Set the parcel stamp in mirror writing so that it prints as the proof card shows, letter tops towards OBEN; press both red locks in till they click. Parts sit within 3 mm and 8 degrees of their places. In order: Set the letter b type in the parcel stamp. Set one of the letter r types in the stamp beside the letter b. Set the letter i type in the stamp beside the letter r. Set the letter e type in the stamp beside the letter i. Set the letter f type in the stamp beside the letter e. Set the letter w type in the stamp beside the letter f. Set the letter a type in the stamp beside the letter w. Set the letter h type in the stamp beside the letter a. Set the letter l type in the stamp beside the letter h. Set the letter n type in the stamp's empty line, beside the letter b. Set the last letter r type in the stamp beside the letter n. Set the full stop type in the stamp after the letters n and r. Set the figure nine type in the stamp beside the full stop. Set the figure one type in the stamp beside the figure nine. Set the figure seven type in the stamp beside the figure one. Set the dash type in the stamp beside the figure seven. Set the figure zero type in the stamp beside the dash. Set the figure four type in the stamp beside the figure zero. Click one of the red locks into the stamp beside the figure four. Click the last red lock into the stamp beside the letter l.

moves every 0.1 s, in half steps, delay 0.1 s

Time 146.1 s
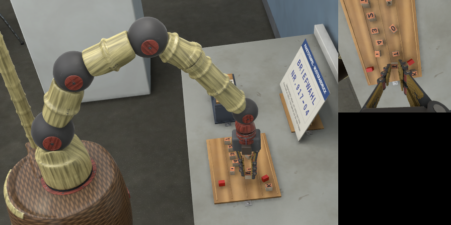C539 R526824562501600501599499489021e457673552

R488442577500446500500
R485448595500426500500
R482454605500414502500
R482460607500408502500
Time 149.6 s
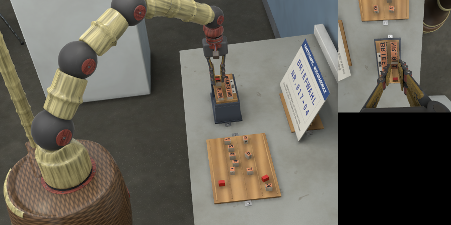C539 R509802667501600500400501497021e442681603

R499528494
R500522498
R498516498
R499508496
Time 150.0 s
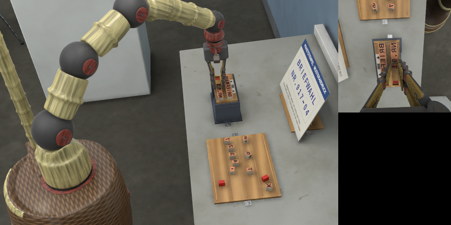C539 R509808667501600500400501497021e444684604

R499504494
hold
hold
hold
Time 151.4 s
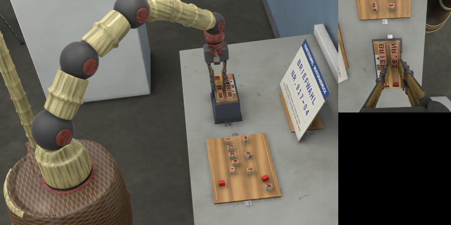C539 R509806666501600500400501497026e443682603

R503460437500506500500
R502472411500508500500
R503490388500510500500
R503508376500510500500
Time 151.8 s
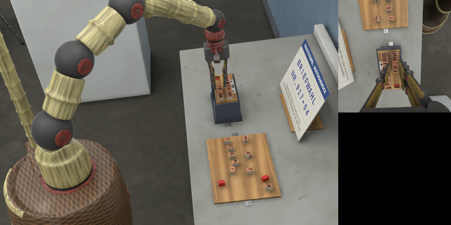C539 R510800653501600500400501501026e441673593

R504524372500510502500
R504538374500508502500
R505550387500508500500
R502558402498510500500
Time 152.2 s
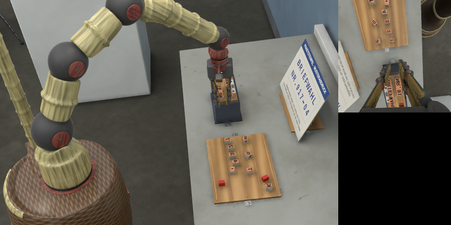C539 R511806628501600501400501507026e444669582

R501560425498510500500
R499560445498510500500
R501552464500508500500
R498540479500506500500
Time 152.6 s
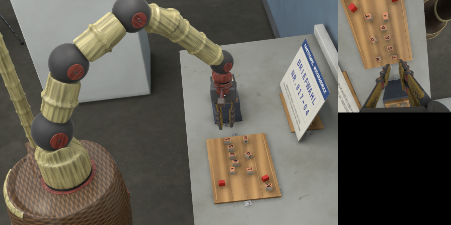C539 R512819614501600500401500515026e449674579

R500528490500504498500
R499516494
R499506496
R498500498
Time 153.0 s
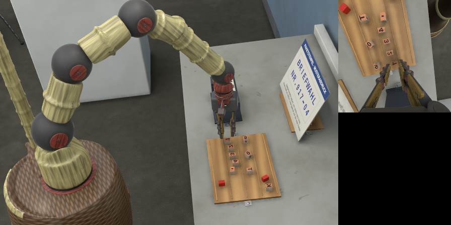C539 R512825612501600501401501517026e450677579

hold
hold
hold
R498508498500502500500
R498520498
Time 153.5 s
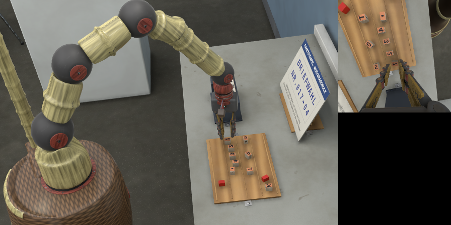C539 R512826612501600501401501517026e451677579

R498524498
R498520498
R498512498
R498506498
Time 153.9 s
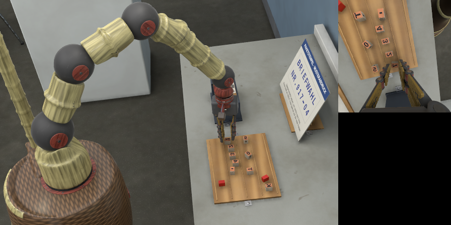C539 R512831612501600500402501518026e453680580

hold
hold
R498496498
hold
hold
R498496498500500500489
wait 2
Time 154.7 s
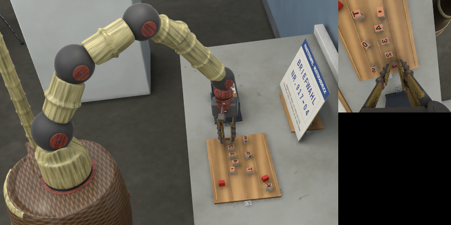C539 R512831612501600500402501518026e453681580

hold
hold
hold
hold
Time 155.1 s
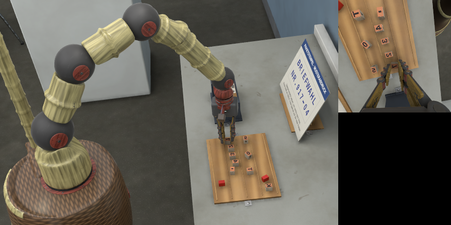C539 R512831612501600500402501518022e453681580

R498498498500500500492
hold
hold
R498490498
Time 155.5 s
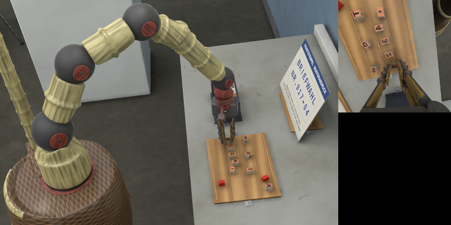C539 R512831612501600500402501518021e453681580

R498476498
R500458500
R500440502
R499424514
